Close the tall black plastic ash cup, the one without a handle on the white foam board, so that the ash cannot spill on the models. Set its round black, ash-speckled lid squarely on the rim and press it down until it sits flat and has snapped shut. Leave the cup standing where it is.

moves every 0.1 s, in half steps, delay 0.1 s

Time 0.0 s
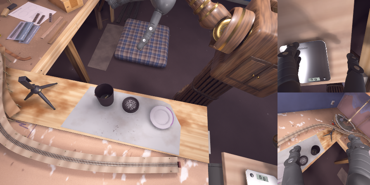C561 R495556337424556466440462570126t500425645i523574647m500574647r477574647e542556436 L648666195500600500410500544126t500576645i523426647m500426647r477426647e684636268

hold
R500498502i500503499r500503499
Ri500511495r500511495
Ri500517491r500517491
Ri500519489r500519489
Ri500517489r500517489
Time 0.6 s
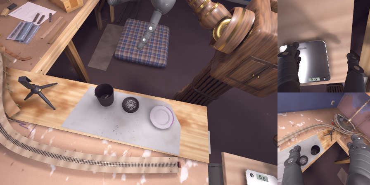C561 R495556337424556466440462570126t500425645i523585641m500574647r477585641e542556436 L648666195500600500410500544126t500576645i523426647m500426647r477426647e684636268

Ri500512491r500512491
Ri500509493r500509493
hold
Rt500501500m500499500
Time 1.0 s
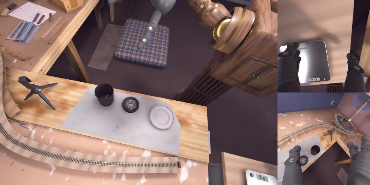C561 R495556337424556466440462570126t500424645i523601630m500574647r477601630e542556436 L648666195500600500410500544126t500576645i523426647m500426647r477426647e684636268

R503516495500502498500t500509500m500491500
R508542488499508494500t500512500m500488500
R509566482497512492500t500507501m500497501
R510582478496514490500t500509502i500497502m500486503r500497502
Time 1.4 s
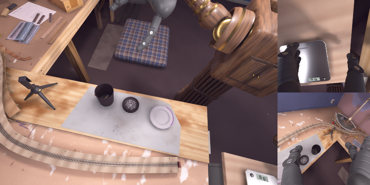C561 R496562335424558469442464573113t500433646i523603629m500564647r477603629e538559433 L648666195500600500410500544126t500576645i523426647m500426647r477426647e684636268

R512590476496516490500t500501499i500499500m500497499r500499500
R514592477496516490500t500501499i500501499m500499499r500501499
R517592481496514489500t500500498i500502498m500503497r500502498 L502498502
R517592483496514489500t500505501i500500501m500493501r500500501
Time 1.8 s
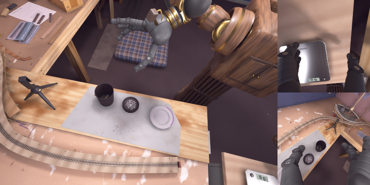C561 R498582330426562476449470580107t500436646i523602629m500561647r477602629e534563427 L648667195500600500410500544126t500576645i523426647m500426647r477426647e684636268

R514594485494514491500t500513502i500495505m500478501r500495505 L500498502
R512596486494514491500t500500499i500501500m500502500r500501500
R510596486492512489500t500497499i500501499r500501499 L498500498
R510594488492512489500m500513498
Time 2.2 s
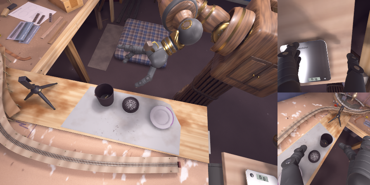C561 R501604326428567481456477587093t500442646i523601630m500552648r477601630e531565422 L648666195500600500410500544126t500576645i523426647m500426647r477426647e684636268

R511596492492512489500i500502498r500502498
R513594494492510491500
R515594493492510489500
R513596494492510489500
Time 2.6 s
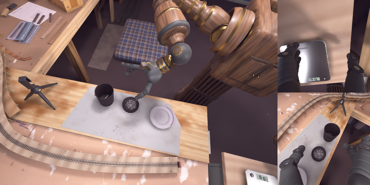C561 R504626324431571482462486592106t500437645i523601631m500561647r477601631e529562415 L648666195500600500410500544126t500576645i523426647m500426647r477426647e684636268

R509594494490508490500
R510592496490508490500
R508584501492508489500
R509570503492506491500
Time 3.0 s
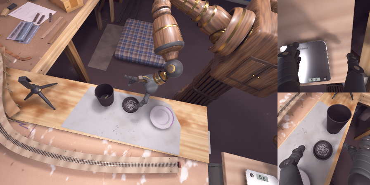C561 R506647323436574482468495595107t500437645i523601631m500561646r477601631e528558404 L648666195500600500410500544126t500576645i523426647m500426647r477426647e684636268

R508552501493504493500
R506536499495504495500 L500500500
R504520497 L500500498
R502508498 L502500500
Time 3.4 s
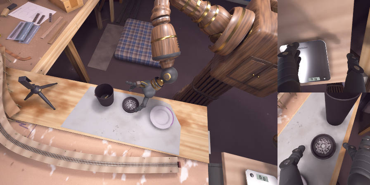C561 R507658324438577481472501596107t500437645i523601631m500561646r477601631e527556397 L648666195500600500410500544126t500576645i523426647m500426647r477426647e684636268

hold
hold
R500498502
R500498502 L498498500
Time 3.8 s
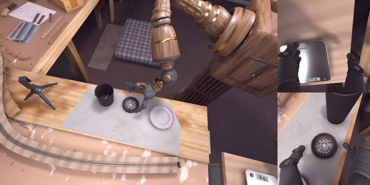C561 R507658323439577481472501596107t500437645i523601631m500561646r477601631e527556396 L649666195500600500410500544126t500576645i523426647m500426647r477426647e684636268

hold
R500500502
hold
hold
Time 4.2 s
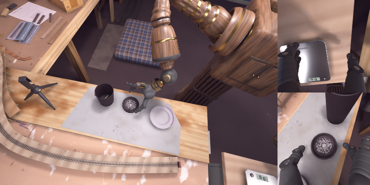C561 R507658324439577481472501596107t500437645i523601631m500561646r477601631e527557397 L648666195500600500410500544126t500576645i523426647m500426647r477426647e684636268

hold
R493514497 L500500500
R487530496
R491534497
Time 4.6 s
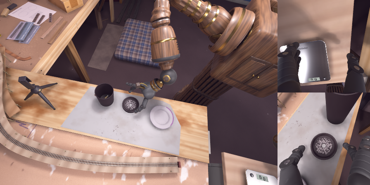C561 R506661323439577481472501596107t500437645i523601631m500561646r477601631e527556392 L648666195500600500410500544126t500576645i523426647m500426647r477426647e684636268

R494530499
R496524501 L498498500
R498516502
R500508502 L500500500
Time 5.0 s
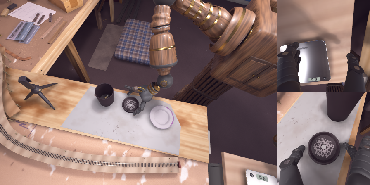C561 R505667323438577481472501596107t500437645i523601631m500561646r477601631e527556386 L648666195500600500410500544126t500576645i523426647m500426647r477426647e684636268

hold
hold
hold
hold
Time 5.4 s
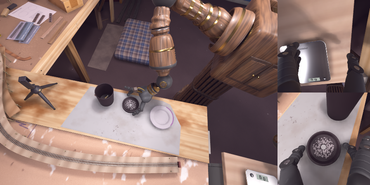C561 R505668323438577481472501596107t500437645i523601631m500561646r477601631e527556386 L648667195500600500410500544126t500576645i523426647m500426647r477426647e683636268

R502498500
Rt500509500i500502498m500491500r500502498 L504498501
R501500496t500513500m500488500 L502500500
Rm500488500
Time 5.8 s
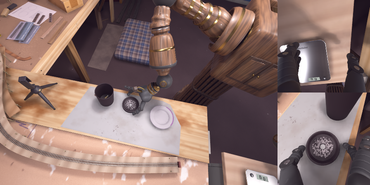C561 R505668323439577481472501596100t500440645i523601631m500557647r477601631e527555385 L648666195500600500410500544126t500576645i523426647m500426647r477426647e684636268

Rt500504500m500499500
Rt500499501i500501499m500490501r500501499
Rt500504501i500498501m500481501r500498501
Rt500510501i500495504m500475500r500495504
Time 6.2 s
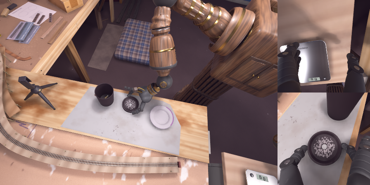C561 R505668323439577481472501596094t500443645i523600632m500554646r477600632e527555384 L648666195500600500410500544126t500576645i523426647m500426647r477426647e684636268

Rt500512501i500494505m500479500r500494505
Rt500516501i500495504m500478499r500495504 L498500500
Rt500516500i500497502r500497502
Ri500497502r500497502
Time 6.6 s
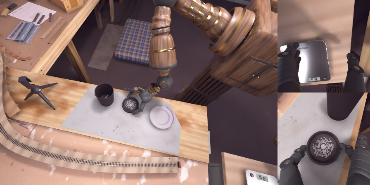C561 R505668323438577481472501596092t500442645i523592638m500551647r477592638e527555385 L648666195500600500410500544126t500576645i523426647m500426647r477426647e684636268

hold
Ri500497502r500497502
R500486500
R500464500
R498438502
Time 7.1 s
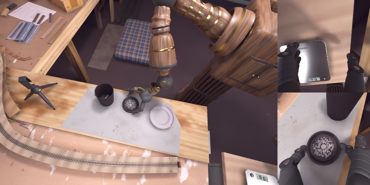C561 R505665323439577481472501596091t500443645i523588641m500552647r477589640e527555390 L648666195500600500410500544126t500576645i523426647m500426647r477426647e684636268

R498416502
R490406504500502500500
R476402504500506500500
R456410505500510500500
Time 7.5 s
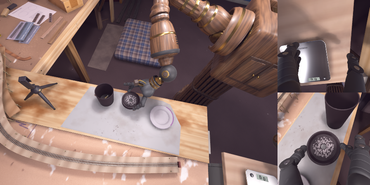C561 R503647323439577482473501596091t500443645i523587641m500552647r477588640e527562410 L648666195500600500410500544126t500576645i523426647m500426647r477426647e684636268

R433426509500514502500
R413450513500514502500
R403472514500514500500
R407490516500512500500
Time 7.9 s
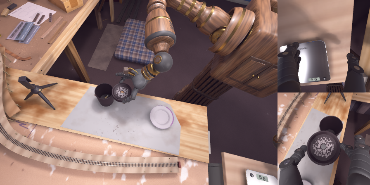C561 R487633325437577488482501598091t500443645i523587641m500552647r477588640e528566416 L648667195500600500410500544126t500576645i523426647m500426647r477426647e684636268

R423504513500510502500
R443512510
R460516505500504502500 L500502498
R478512504
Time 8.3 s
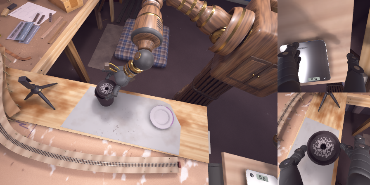C561 R472634328437577492488501599091t500443645i523587641m500552647r477588640e528563412 L648666195500600500410500544126t500576645i523426647m500426647r477426647e684636268

R492504503
hold
hold
R504498497
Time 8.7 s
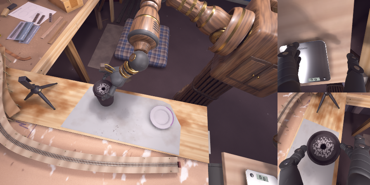C561 R470636329436577492489501599091t500443645i523587641m500552647r477588640e528563412 L648666195500600500410500544126t500576645i523426647m500426647r477426647e684636268

hold
hold
L500498500
hold
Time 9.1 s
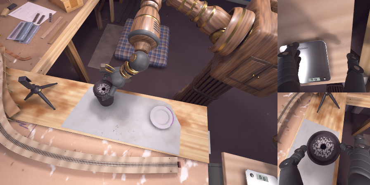C561 R470635329436577492489501599091t500443645i523587641m500552647r477588640e528563412 L648667195500600500410500544126t500576645i523426647m500426647r477426647e684636268

hold
R500510500t500518501m500473498
R500520500t500525500m500463495
R500518500t500526499m500462494
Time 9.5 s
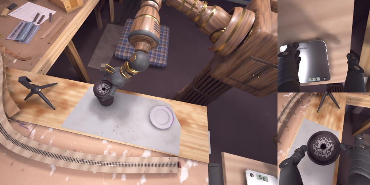C561 R470637329436577492489500599091t500443645i523587641m500552647r477588640e527563411 L648666195500600500410500544126t500576645i523426647m500426647r477426647e684636268

R500514502t500528499m500461494
R500514502r500499500
R500516500
R500522502t500526499r500498501 L500498502
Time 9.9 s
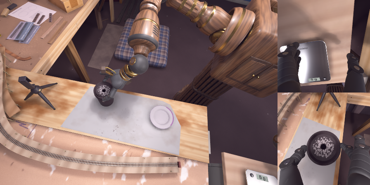C561 R470640329436576492489501599090t500444645i523587641m500552647r477587641e527562410 L648666195500600500410500544126t500576645i523426647m500426647r477426647e684636268

R499528504r500496502
R498534500m500460493r500495503
R498538498
hold
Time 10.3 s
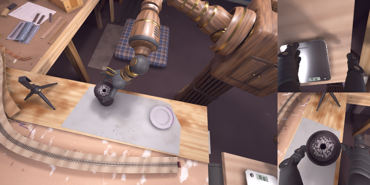C561 R470642329435576492489501599090t500443645i523587641m500551646r477583643e527561407 L649666195500600500410500544126t500576645i523426647m500426647r477426647e684636268

hold
R496524503499498496500 L496500501
hold
hold
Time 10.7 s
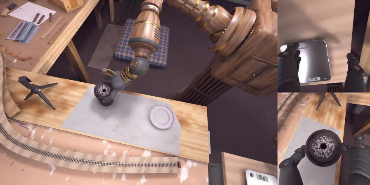C561 R470642328435576492489501599090t500444645i523587641m500552646r477582644e527562408 L649666195500600500410500544126t500576645i523426647m500426647r477426647e684636268

R498512502t500519501m500469498 L494500499
R498500502t500506501m500489501
R498498502t500499500m500501500
R498494502t500498500m500502500
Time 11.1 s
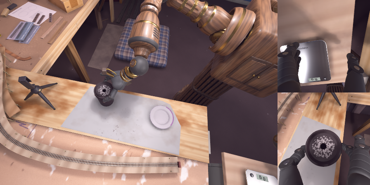C561 R470642329436576492489501599092t500443645i523587641m500552646r477582644e527563410 L648666195500600500410500544126t500576645i523426647m500426647r477426647e684636268

R502478502t500497500m500503500
R506458501t500496500m500503500
R516438501t500489500i500507495m500513500r500510494
R525426504t500485501i500511492m500517501r500512492
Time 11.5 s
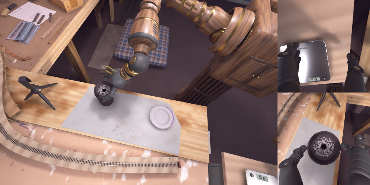C561 R471635329436577492488501599099t500440644i523587641m500556646r477582644e528565414 L648666195500600500410500544126t500576645i523426647m500426647r477426647e684636268

R534424508i500511492m500515500r500512492 L500498502
R540430509t500492500i500508494r500511492
R536448506i500505495m500502500r500510492 L498500500
R525466504i500504496
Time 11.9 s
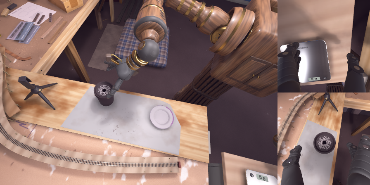C561 R479620330436577491488501599126t500426645i523599633m500573646r477596634e529567419 L649666196500600500410500544126t500576645i523426647m500426647r477426647e684636268

R513482502 L500502498
Ri500502498r500502498
hold
Rr500501499
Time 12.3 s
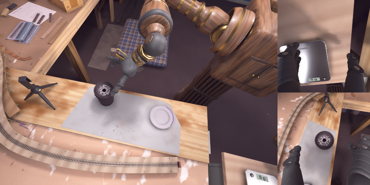C561 R481616330436577492488501599126t500425645i523597634m500573646r477602630e529567420 L648666195500600500410500544126t500576645i523426647m500426647r477426647e684636268

Ri500506495
Ri500506495
Ri500506494
Ri500503497
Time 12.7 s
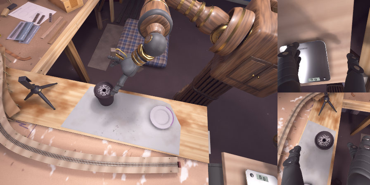C561 R481616330436577492489501599126t500425645i523601631m500573647r477602629e529567420 L648666195500600500410500544126t500576645i523426647m500426647r477426647e684636268

hold
Ri500503497
hold
hold
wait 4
